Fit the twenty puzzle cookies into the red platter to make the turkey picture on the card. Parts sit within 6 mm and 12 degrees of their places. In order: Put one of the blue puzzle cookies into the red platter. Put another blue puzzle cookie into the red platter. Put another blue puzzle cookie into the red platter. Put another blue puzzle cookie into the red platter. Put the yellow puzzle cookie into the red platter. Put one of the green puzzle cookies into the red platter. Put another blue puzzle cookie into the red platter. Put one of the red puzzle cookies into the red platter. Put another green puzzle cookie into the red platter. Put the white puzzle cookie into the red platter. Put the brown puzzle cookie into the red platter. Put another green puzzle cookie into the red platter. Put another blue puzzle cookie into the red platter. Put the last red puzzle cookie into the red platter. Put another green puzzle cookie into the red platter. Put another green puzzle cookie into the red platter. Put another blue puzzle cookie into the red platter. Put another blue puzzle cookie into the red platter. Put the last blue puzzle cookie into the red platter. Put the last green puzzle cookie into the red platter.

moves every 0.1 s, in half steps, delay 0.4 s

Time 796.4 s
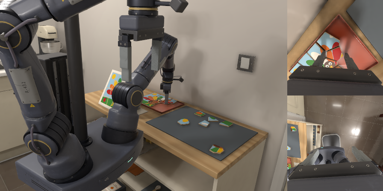C521 R500537380500600500445500416110e428511378 L540644604500600500487500401063e529541540

L497486500
L497476497500500500509
L503476486500502500500
L508482472500504500500
L513480452500506500500
L519478432500510500500
L526482411500512500500
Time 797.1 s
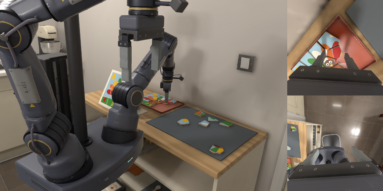C521 R500537380500600500445500416110e428511378 L540641604500600500487500401064e528540540

L530488395500514500500
L531492391500514500500
L534496388500514500500
L532498386499514501500
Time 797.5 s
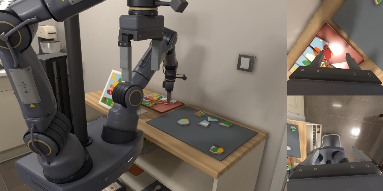C521 R500537380500600500445500416110e428511378 L544637592500600500481500402072e527533533

L534498385497516500500
L532498386499516499500
L532498386500514500500
L532498386500514500500
